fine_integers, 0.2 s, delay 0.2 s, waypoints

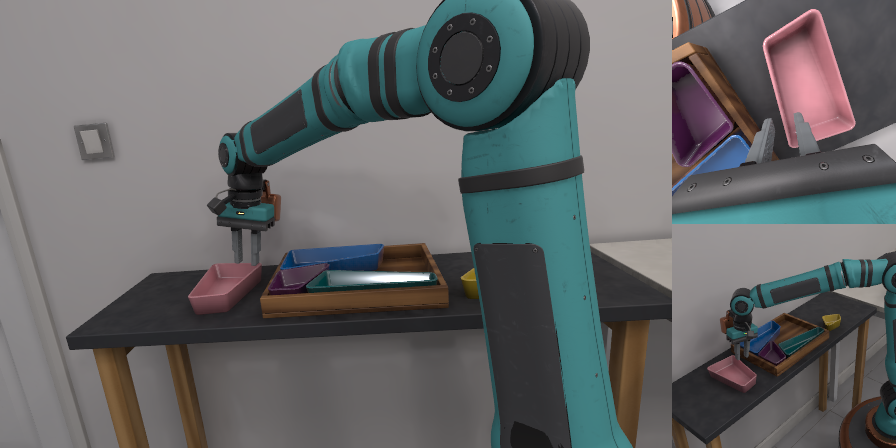R 543 439 79, 3 13 -99, 22 97 13, 28. Camera -272 198 348, 97 5 -25, 3 -100 -9
54261,43925,7903,3455,31010,2091,2819

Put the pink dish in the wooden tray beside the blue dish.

54371,44244,4159,3556,31001,2098,2819
